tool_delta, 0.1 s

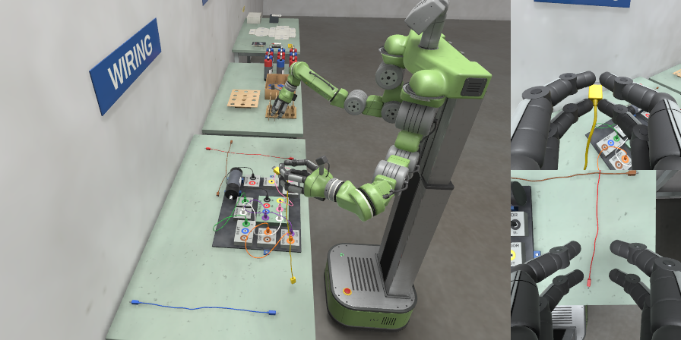R 107 857 1669, -41 91 3, 8 0 100, 30, tips 18 -23 147, 18 23 146, -18 23 147, -18 -23 147. L 85 612 835, -75 9 65, 66 0 75, 3, tips 18 11 143, 18 -8 144, -18 -11 147, -18 10 147. Base. Camera 1925, 0 59 81, 100 0 0

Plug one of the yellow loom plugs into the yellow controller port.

R499500499500500500499t500501500i500500500m500500500r500499500 L501501499500500500497t500484492i500522485m500531482r500470481 B500500500
